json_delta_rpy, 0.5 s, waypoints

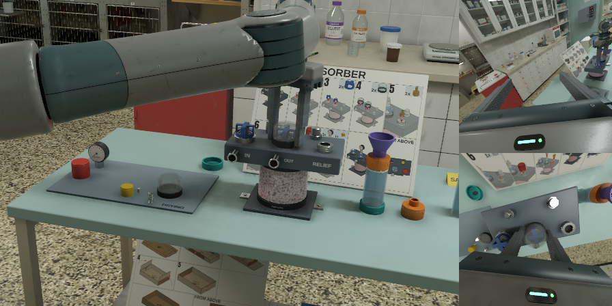R 690 -491 169, 0 0 -100, -23 -97 0, 56. L 601 181 443, 83 -51 -20, -55 -82 -17, 128. Base. Camera -390 -825 575, 85 37 -37, 41 -91 3

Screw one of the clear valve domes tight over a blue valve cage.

{"right": {"position": {"x": -0.5, "y": 1.4, "z": -0.5}, "rotation": {"roll": -0.1, "pitch": 0.1, "yaw": -71.0}, "grip": 0.40}, "left": {"position": {"x": 0.3, "y": 0.2, "z": -0.2}}, "base": {"forward": -0.1, "left": 0.0, "turn_left": 0.0}}
